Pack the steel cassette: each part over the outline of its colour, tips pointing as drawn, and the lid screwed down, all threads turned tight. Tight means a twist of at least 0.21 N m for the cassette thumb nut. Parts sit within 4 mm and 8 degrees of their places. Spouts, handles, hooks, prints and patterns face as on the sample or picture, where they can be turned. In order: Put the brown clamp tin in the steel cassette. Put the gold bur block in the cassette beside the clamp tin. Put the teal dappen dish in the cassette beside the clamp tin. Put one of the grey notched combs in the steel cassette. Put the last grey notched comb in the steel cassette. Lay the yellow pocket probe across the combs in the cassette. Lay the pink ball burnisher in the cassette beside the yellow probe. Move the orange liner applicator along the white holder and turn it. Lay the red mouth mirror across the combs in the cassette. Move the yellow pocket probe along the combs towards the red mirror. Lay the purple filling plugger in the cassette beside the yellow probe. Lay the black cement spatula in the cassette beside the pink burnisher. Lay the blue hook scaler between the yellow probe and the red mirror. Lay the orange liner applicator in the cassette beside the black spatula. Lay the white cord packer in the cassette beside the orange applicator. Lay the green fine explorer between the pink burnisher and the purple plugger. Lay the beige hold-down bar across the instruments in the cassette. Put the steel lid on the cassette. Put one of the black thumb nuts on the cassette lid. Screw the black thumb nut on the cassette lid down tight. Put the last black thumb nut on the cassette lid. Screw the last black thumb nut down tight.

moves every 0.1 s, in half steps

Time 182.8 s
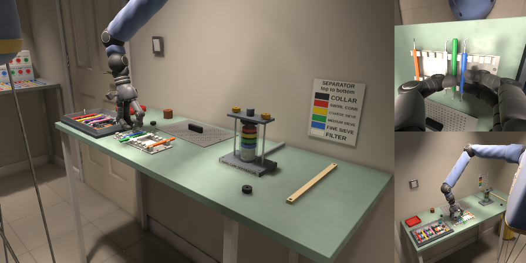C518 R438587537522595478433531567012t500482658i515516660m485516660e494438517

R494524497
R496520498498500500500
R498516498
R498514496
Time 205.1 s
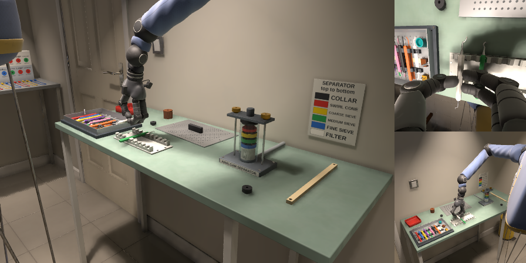C518 R432579543482597517569524432005t500485658i515512660m485512660e532443477

R411496586491500491500
R412496584491500491500
R412496584493500491500
R414500582493500491500
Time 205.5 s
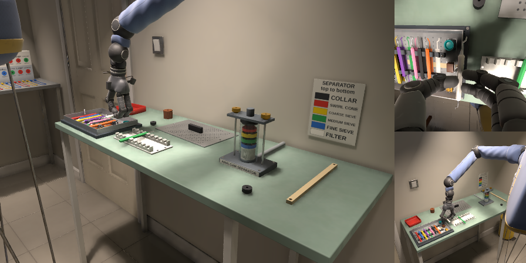C518 R414579561488599510570516431005t500485658i515512660m485512660e511444503

R421514575493500491500e391508590
R432528564495500492500
R452530543497500494500
R472524525500500496500
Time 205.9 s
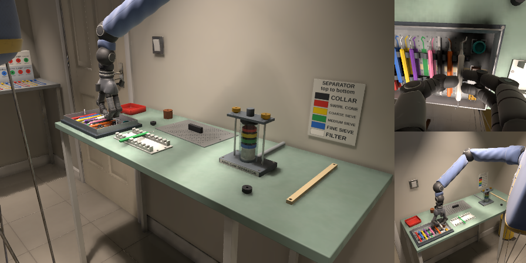C518 R402585574493600506571509430005t500485658i515512660m485512660e490447519

R489512509
hold
R500498498
hold
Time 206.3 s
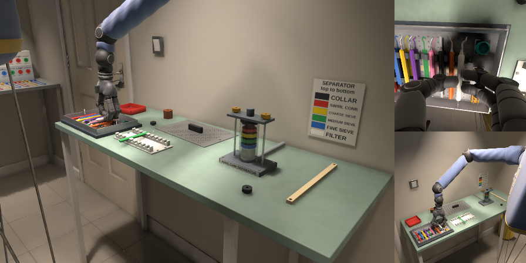C518 R401587574493600506571509430005t500485658i515512660m485512660e488448520

hold
hold
R498506500502500498500
R498514500504502498500
